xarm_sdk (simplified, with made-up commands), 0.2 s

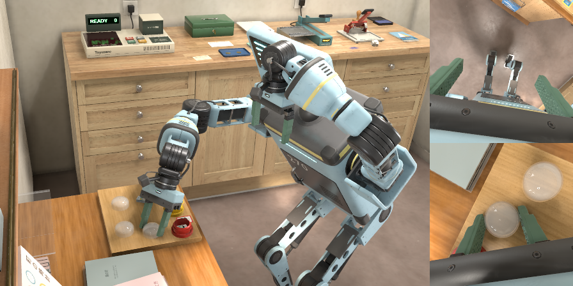R 731 -6 36, 45 18 -87, 36 -93 0, 50. L 421 97 308, 0 0 -100, 0 -100 0, 110. Camera 1266 950 934, -53 -69 -49, -81 59 5
right.set_servo_cartesian([731.3, -5.9, 35.8, -179.9, -29.0, 21.3])
right.set_gripper_position(386)
left.set_servo_cartesian([421.2, 97.0, 307.7, 179.8, -0.1, 0.1])
left.set_gripper_position(850)

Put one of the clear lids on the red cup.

right.set_servo_cartesian([731.3, -5.9, 45.8, -179.8, -29.0, 21.2])
right.set_gripper_position(369)
left.set_servo_cartesian([421.0, 97.0, 307.7, 179.8, 0.0, 0.1])
